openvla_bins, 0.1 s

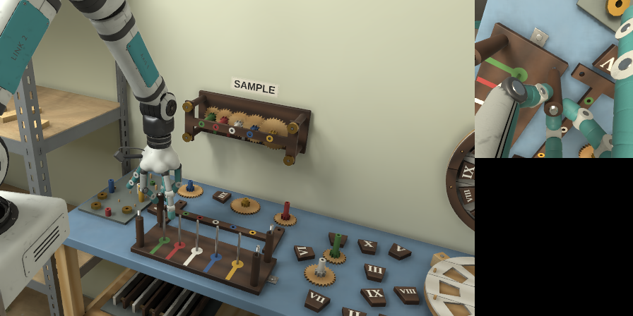R -202 101 1112, -6 91 42, 72 -26 65, 13, tips 0 -15 146, 98 -32 141, 8 11 146, -9 12 146, -89 -29 145. Base. Camera 688, 6 -90 -43

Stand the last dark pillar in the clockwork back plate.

128 132 130 128 128 128 0 128 125 130 127 129 129 129 130 130 126 130 130 128 128 128 128 128 128
